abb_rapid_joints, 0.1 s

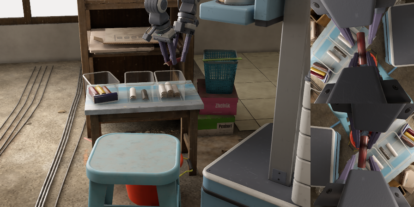R joints -26 57 118 -78 -18 16, 600 57 540, 0 34 -94, 100 0 0, 42. L joints 0 56 125 -88 -20 -3, 601 103 539, 0 -34 -94, -100 1 0, 25. Torso joints 504. Camera -423 1443 1044, 59 -72 -38, -78 -63 -1
T_ROB_R: MoveAbsJ [-26.4,56.8,117.8,-78.3,-18.3,15.8], vmax, fine, tool0;
T_ROB_R: g_MoveTo 42.4;
T_ROB_L: MoveAbsJ [0.2,55.9,125.1,-88.2,-20.0,-2.6], vmax, fine, tool0;
T_ROB_L: g_MoveTo 25.4;
Set_torso [504.3];

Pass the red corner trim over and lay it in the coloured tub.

T_ROB_R: MoveAbsJ [-25.1,54.0,119.5,-82.1,-18.2,19.1], vmax, fine, tool0;
T_ROB_R: g_MoveTo 45.4;
T_ROB_L: MoveAbsJ [0.3,55.8,124.9,-88.5,-20.0,-1.8], vmax, fine, tool0;
T_ROB_L: g_MoveTo 20.7;
